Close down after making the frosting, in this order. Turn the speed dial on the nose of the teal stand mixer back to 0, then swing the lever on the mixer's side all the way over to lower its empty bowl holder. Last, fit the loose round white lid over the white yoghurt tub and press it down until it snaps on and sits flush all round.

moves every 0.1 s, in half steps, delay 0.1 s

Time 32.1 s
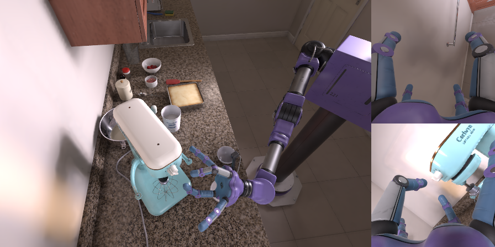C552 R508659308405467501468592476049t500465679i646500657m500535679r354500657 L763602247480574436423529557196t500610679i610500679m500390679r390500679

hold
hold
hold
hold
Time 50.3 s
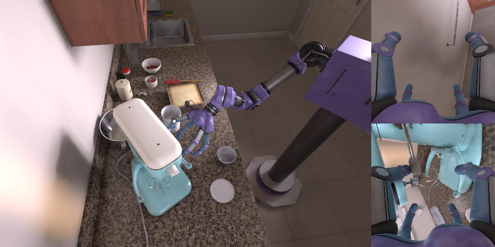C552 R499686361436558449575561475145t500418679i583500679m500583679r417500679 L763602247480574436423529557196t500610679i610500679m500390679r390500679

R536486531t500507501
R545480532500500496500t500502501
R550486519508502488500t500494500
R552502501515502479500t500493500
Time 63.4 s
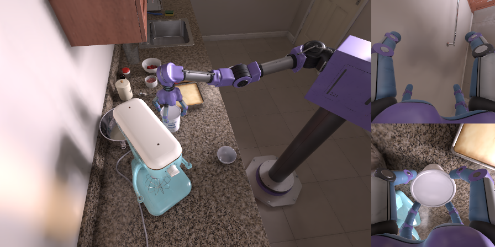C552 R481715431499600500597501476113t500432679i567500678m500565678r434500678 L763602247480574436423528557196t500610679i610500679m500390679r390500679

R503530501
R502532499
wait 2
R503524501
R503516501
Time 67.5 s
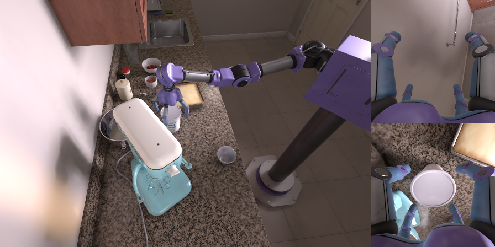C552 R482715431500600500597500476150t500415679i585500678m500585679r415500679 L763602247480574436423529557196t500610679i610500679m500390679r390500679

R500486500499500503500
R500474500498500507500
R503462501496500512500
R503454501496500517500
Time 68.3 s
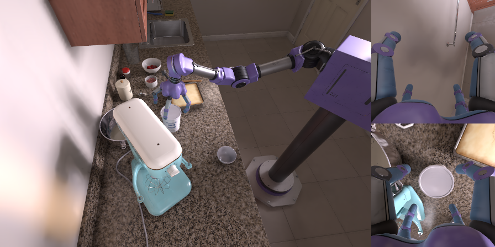C552 R482699431477597497595521476150t500415679i585500678m500585679r415500679 L763602247480574436423528557196t500610679i610500679m500390679r390500679

R507446497495500532500
R507448497495500530500
R507454497495500526500
R507464495495500521500
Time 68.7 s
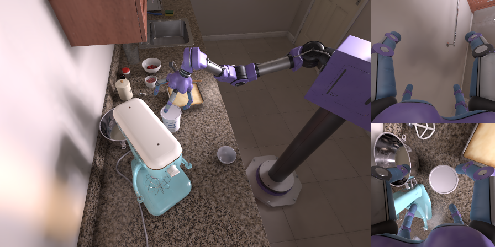C552 R483689430457590494588540475150t500415679i585500678m500585679r415500679 L763602247480574436423528557196t500610679i610500679m500390679r390500679

R505478496497500514500
R500490500
hold
hold
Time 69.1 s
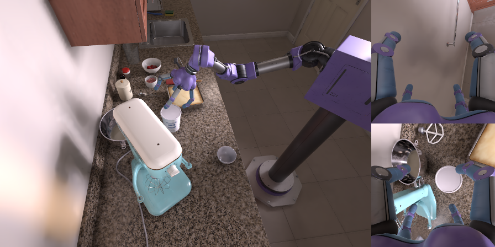C552 R484683429447585493583549474150t500415679i585500678m500585679r415500679 L763602247480574436423528557196t500610679i610500679m500390679r390500679

hold
hold
hold
hold
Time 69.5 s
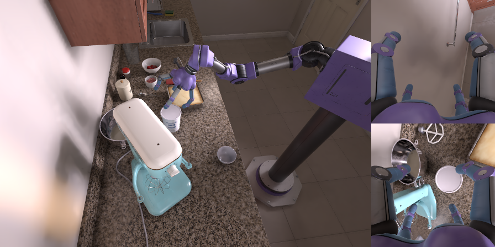C552 R484683429448585493583549474150t500415679i585500679m500585679r415500679 L763602247480574436423529557196t500610679i610500679m500390679r390500679

hold
hold
hold
hold
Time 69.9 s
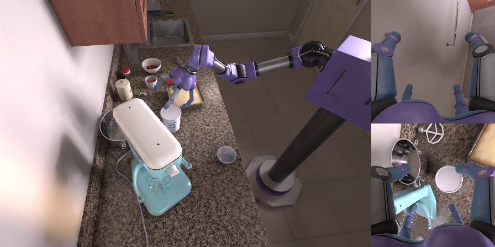C552 R484683429448585493583549474150t500415679i585500678m500585679r415500679 L763602247480574436423529557196t500610679i610500679m500390679r390500679

done
